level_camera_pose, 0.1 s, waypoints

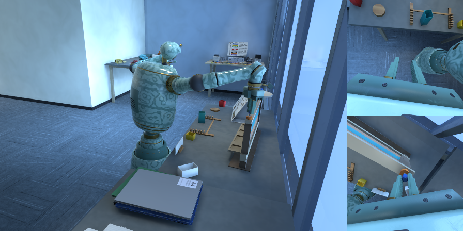R 409 399 1157, 0 100 0, 34 0 -94, 15. L -3 435 2122, 40 89 -23, -49 -1 -87, 32. Base. Camera 744, 1 35 94, 100 -2 0
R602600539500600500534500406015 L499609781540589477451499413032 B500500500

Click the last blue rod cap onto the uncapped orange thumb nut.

R602600539500600500534500406000 B500499500
